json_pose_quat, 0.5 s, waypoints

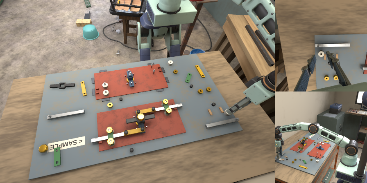R 708 107 79, 0 0 -100, 26 -97 0, 45. Base. Camera 862 -378 615, -51 12 -85, 20 98 2
{"arm": {"position": [0.708, 0.107, 0.079], "rotation": [0.001, 0.992, 0.129, 0.002], "gripper": 0.045}, "base": [0.000, 0.000, 0.000]}

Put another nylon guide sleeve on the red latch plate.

{"arm": {"position": [0.706, 0.106, 0.041], "rotation": [0.001, 0.992, 0.125, -0.002]}}
